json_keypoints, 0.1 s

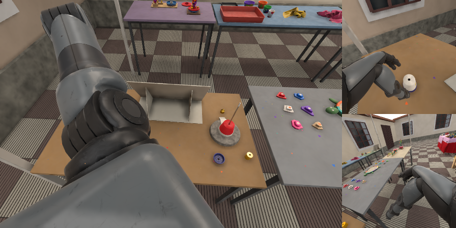R 421 -349 374, 47 58 -67, 81 -58 6, 96, tips 17 -13 122, 29 106 124, 6 107 125, -18 107 121. L 73 564 111, 31 29 -91, 71 -71 1, 77, tips 17 0 123, 28 -93 125, 6 -94 125, -13 -40 67. Base. Head 56 52. Camera 91 63 777, 34 51 -79, 83 -55 0
{"right": {"points": [365.6, -418.9, 454.1, 374.5, -315.6, 370.3, 468.4, -383.4, 377.0], "thumb": [16.8, -12.7, 121.9], "index": [29.1, 105.9, 123.5], "middle": [5.6, 107.0, 124.6], "ring": [-18.0, 106.8, 121.1]}, "left": {"points": [36.5, 529.2, 219.4, 107.3, 530.4, 111.2, 39.0, 598.6, 110.3], "thumb": [16.9, -0.2, 123.5], "index": [27.8, -93.0, 124.6], "middle": [5.6, -93.6, 124.5], "ring": [-13.1, -40.1, 66.6]}, "base": [0.0, 0.0, 0.000], "head": [0.986, 0.908]}

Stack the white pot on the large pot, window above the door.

{"right": {"points": [366.2, -418.8, 453.8, 375.1, -315.5, 370.0, 469.0, -383.4, 376.7]}, "left": {"points": [38.3, 537.1, 202.3, 108.6, 538.6, 93.7, 40.1, 606.5, 93.2], "thumb": [16.9, 0.0, 123.5], "index": [28.0, -93.1, 124.6], "middle": [5.6, -93.4, 124.5], "ring": [-13.2, -40.1, 66.7]}}
